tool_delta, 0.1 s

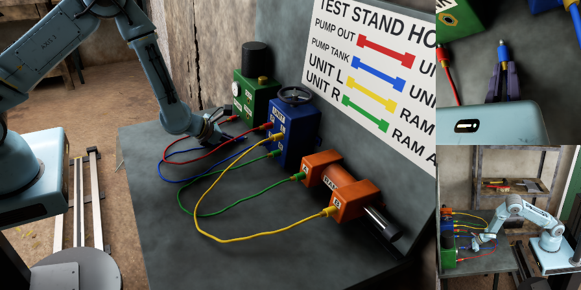R 28 537 727, 78 58 24, 29 0 -96, 9. Base. Camera 551, -1 60 80, 100 2 0

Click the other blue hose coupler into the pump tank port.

R504499497500500500491
